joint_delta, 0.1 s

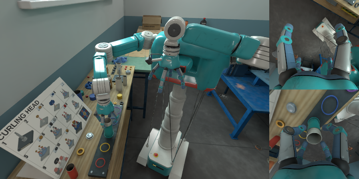R joints 75 47 -75 73 -91 82 112, 554 -257 124, -1 1 -100, -31 95 2, 59, tips 0 -36 123, 37 0 123, 0 36 123, -36 0 123. L joints 106 23 -66 78 -75 101 -10, 418 -23 356, 0 0 -100, 0 -100 0, 126, tips 0 73 123, 73 0 123, 0 -73 123, -73 0 123. Torso joints 524. Base. Camera 930 87 663, -73 -37 -57, -46 89 2

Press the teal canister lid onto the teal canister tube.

R510505504502507512500501t500500500i500500500m500501500r500500500
